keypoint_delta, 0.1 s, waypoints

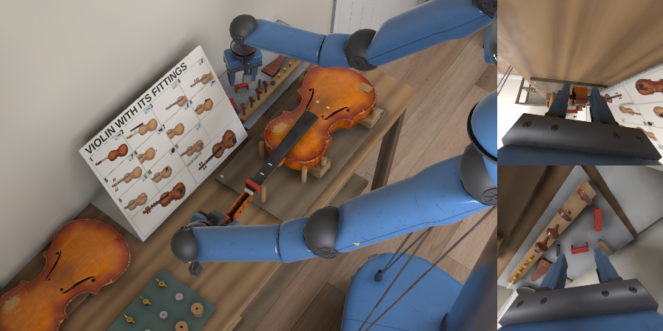R -45 1464 1318, -5 98 17, -95 0 -30, 51. L -85 1470 855, 31 70 65, -85 -11 51, 39. Base. Camera 2378, -2 82 57, 100 2 0

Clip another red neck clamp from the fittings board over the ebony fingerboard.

R500520500500500500500500500 L500500500534504479468496518 B500500500
